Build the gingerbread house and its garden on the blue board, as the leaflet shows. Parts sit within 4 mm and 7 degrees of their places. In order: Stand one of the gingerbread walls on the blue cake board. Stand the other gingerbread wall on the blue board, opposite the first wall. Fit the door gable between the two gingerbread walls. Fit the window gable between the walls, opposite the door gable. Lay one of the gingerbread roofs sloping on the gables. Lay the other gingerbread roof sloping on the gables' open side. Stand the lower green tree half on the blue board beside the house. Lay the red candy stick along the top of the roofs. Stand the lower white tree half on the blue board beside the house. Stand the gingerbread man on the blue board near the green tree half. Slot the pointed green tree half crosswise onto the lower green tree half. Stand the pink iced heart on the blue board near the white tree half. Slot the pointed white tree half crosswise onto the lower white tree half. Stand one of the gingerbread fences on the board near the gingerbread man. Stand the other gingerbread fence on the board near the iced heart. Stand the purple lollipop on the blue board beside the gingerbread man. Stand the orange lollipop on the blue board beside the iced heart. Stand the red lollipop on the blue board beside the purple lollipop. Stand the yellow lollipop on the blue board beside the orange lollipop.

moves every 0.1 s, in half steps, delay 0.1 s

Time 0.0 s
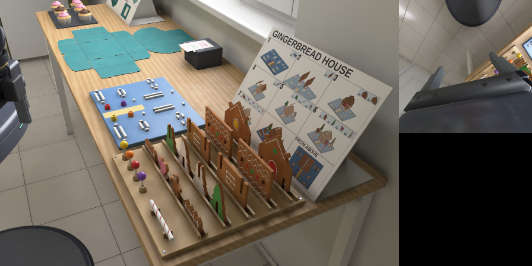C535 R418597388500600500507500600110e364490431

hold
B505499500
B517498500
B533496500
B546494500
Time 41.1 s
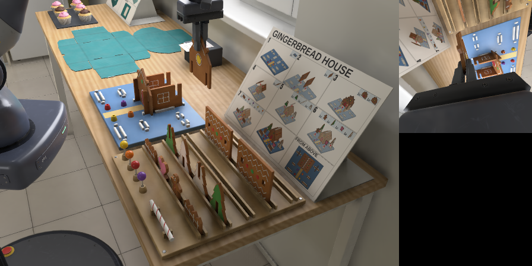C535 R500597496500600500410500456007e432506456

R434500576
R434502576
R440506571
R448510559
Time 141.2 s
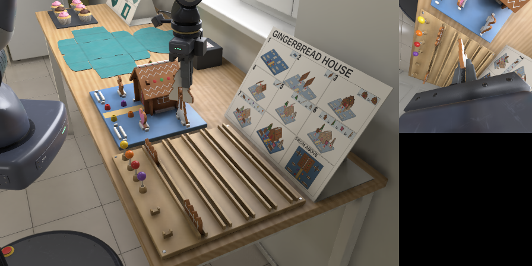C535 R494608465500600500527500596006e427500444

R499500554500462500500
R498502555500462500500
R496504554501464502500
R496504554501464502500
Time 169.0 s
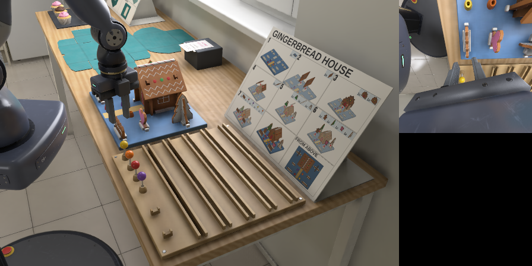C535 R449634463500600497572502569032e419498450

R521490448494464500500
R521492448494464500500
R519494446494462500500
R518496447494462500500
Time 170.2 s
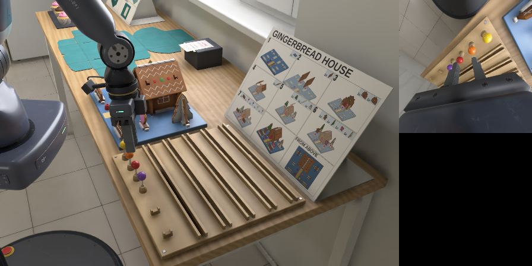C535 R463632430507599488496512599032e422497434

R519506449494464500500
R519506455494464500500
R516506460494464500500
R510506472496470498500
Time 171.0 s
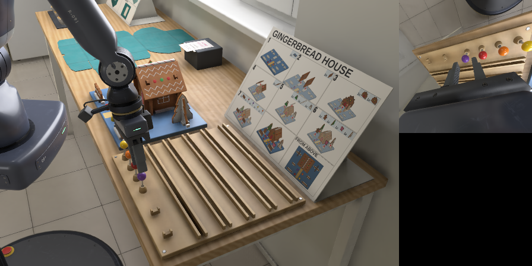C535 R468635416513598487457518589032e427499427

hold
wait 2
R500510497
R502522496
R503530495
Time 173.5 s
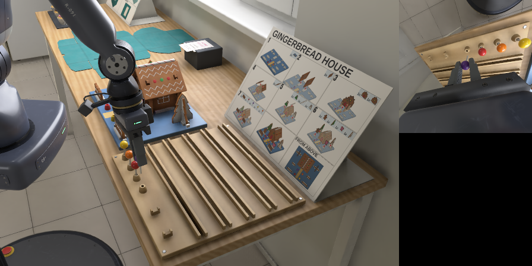C535 R468630418513598487457518588019e421497429

R474460592
R472474601503500500500
R470488603
R471500604
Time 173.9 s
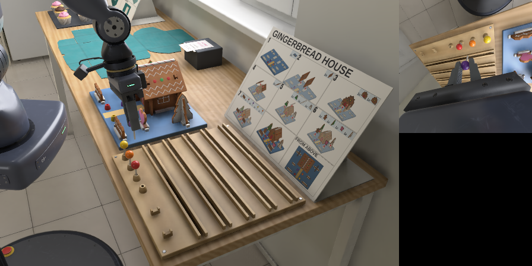C535 R463620437513598487456518588019e408492435

R471508604
R471514604
R471520604503500500500
R470524603
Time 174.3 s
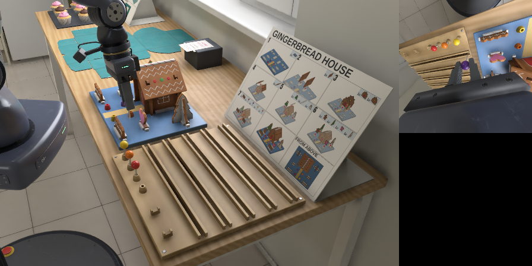C535 R457620460513598487457518588019e407493444

R472528601
R471530604
R471530604503500500500
R471530604
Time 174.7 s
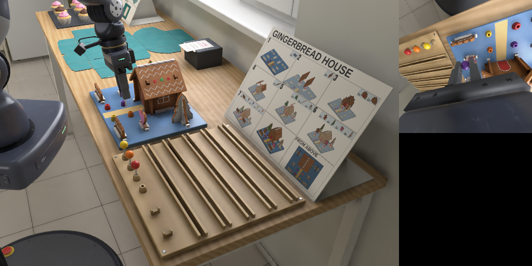C535 R450626482513598487457517588019e410497457

R472530601
R474530592
R479526579504500502500
R485522556
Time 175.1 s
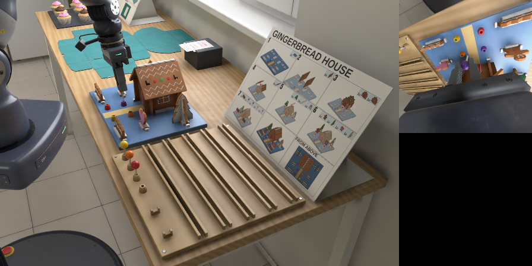C535 R444632504513598487457517588019e411503472

R492516531
R496508514
hold
hold
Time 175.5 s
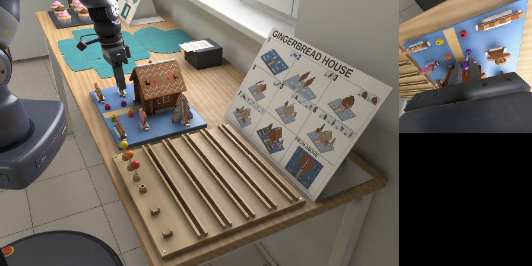C535 R442636512513599489456516589019e412507478

hold
R502508499499500498500
R502516499497500500500
R502516499
R502512499
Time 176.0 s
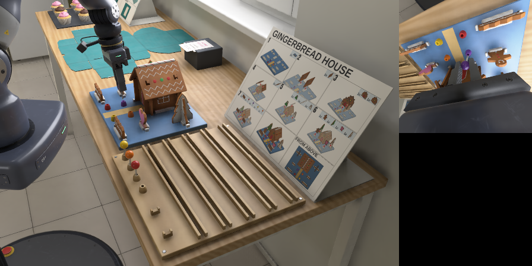C535 R442638512513598488456517588019e412508480

R500512497
R499512498
R499512498
R499512498
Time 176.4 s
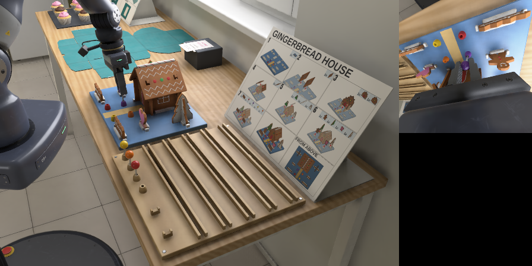C535 R442641512513598488456517588019e413510481

R502510499
R500508500
hold
R499502498
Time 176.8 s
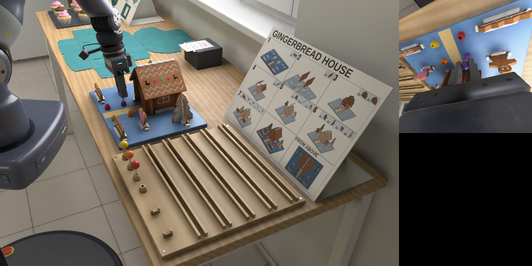C535 R442643512513598488457517588019e414511483

hold
hold
R499500498500500500500
hold
hold
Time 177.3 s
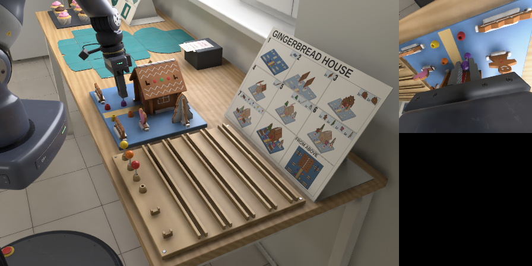C535 R442643512513598487456517588019e414511483

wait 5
R499498498500500500510
R499498498500500500507
hold
R502500499
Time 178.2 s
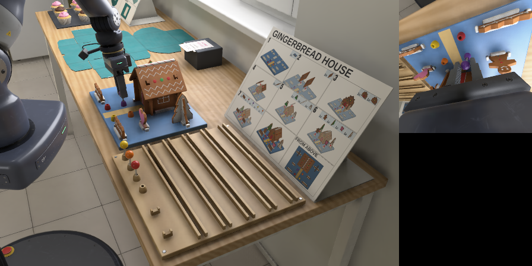C535 R442643512513598487456517588026e414511483

hold
hold
R499498498
R497490500
R496478501
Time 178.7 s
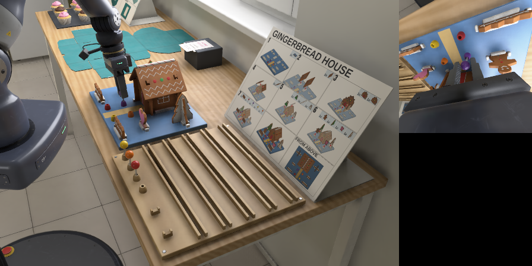C535 R442643512513598487456517588026e414511483

R493456504
R491440502
R495444491503500500500
R500456476504500502506
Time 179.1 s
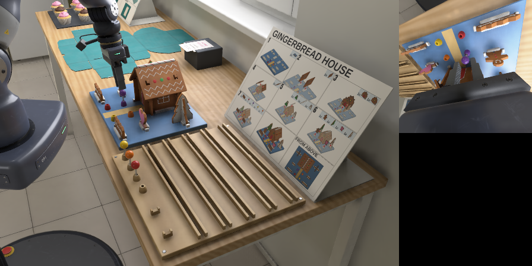C535 R441634513513598487456517588026e411506478

R509468450507500505500
R517480422508500503500
R522488404508500503500
R523494398510500505500
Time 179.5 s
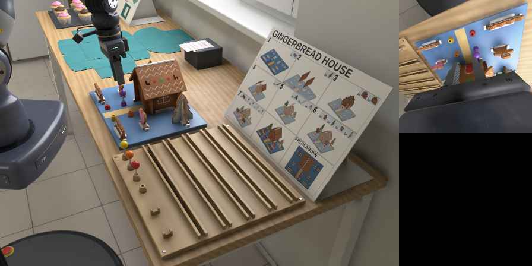C535 R443627503511599492456512589032e409500467

R523502398510500505500
R523506395507500505500
R523510395507500505500
R524512397508498503500
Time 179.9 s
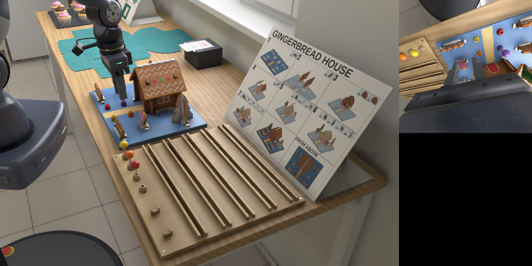C535 R448627481507600499456504590032e411496453

R524514397508498503500
R523516395508500503500
R523516395507500505500
R523516398507498505500
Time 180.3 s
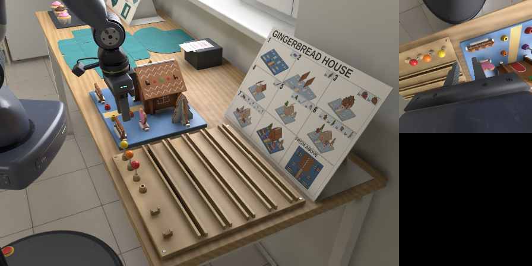C535 R453630459504600507455496589032e416495442

R522516407508498503500
R518514420508500503500
R513512441505500503500
R508510467
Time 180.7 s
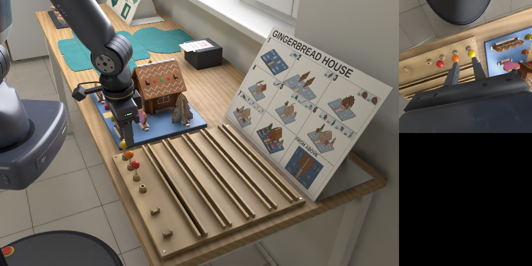C535 R458634439500599514455488589032e423498431

R503506485501500502500
hold
hold
hold
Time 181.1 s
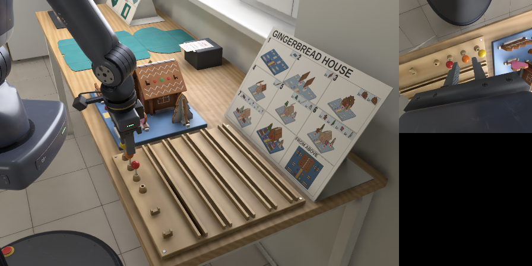C535 R459635434499599515455486588032e426499428

hold
R498510501
R500524503498498501500
R501530504
R501530504500500500494
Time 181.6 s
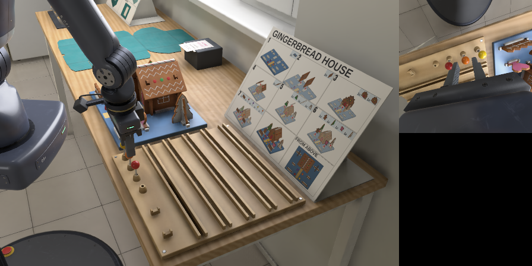C535 R459637435499599515455486588032e429500428

R500526503
R498518501
hold
hold
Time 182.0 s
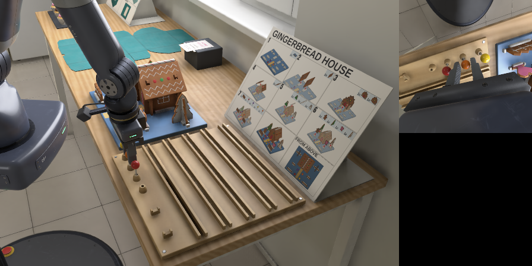C535 R459643436499599515455486588026e435504428

hold
R499500498500500500490
hold
hold
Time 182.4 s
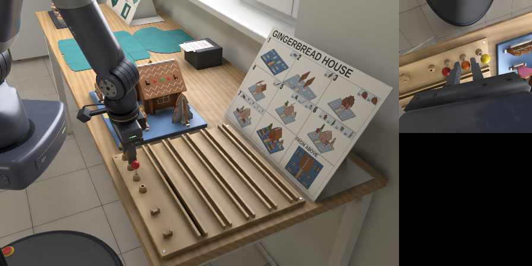C535 R459643436499599515455486588021e435504428

hold
R498498501
hold
hold
hold
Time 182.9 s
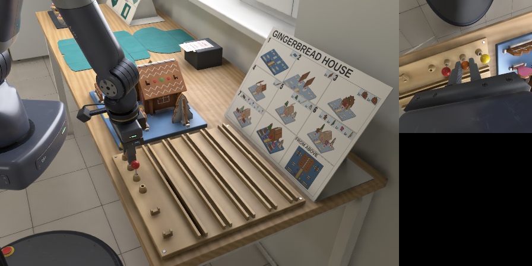C535 R459643436499599514455487588019e435504428

R499490498
R499476498
R498452501
R498432510
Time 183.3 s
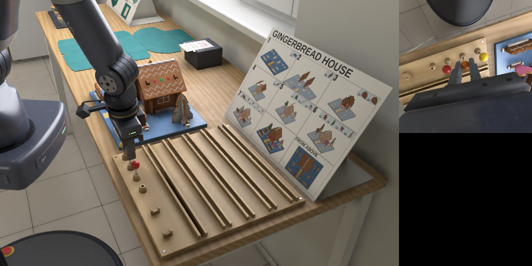C535 R459640436499599515455486588019e432502428

R494424529
R491428550
R489444573503500500500
R487462588
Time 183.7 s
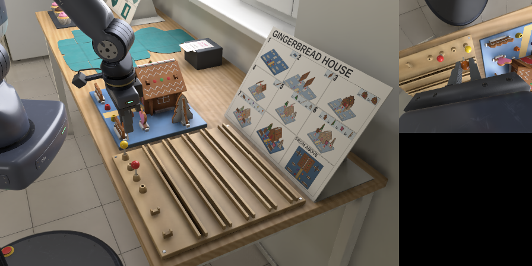C535 R458624444499599514455487588019e416494432

R485482598
R486500600
R486516600
R486526600503500500500
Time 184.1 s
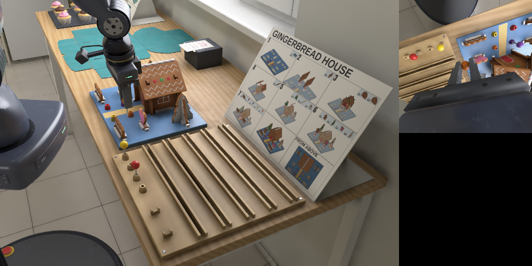C535 R455621465499599515455486588019e410493439

R484534601
R485540598503500500500
R485542590
R489540576503500500500
